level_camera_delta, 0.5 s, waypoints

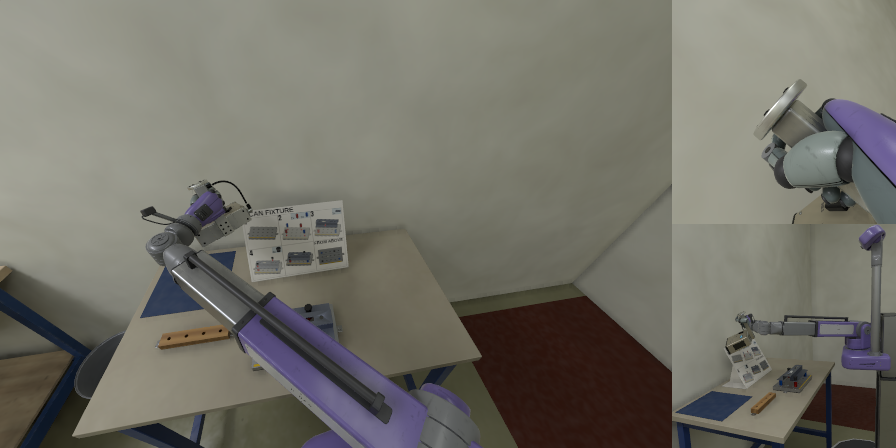R -394 401 646, -33 18 93, 83 -42 37, 0, tips 35 64 102, 19 32 74, 6 28 73, -9 26 68, -20 28 63. Base. Head -16 39. Camera 839, 0 63 77, 100 0 0

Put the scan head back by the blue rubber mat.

R409556515516471523500t498506496i501498498r501500500l503501494 B500500500 E500500
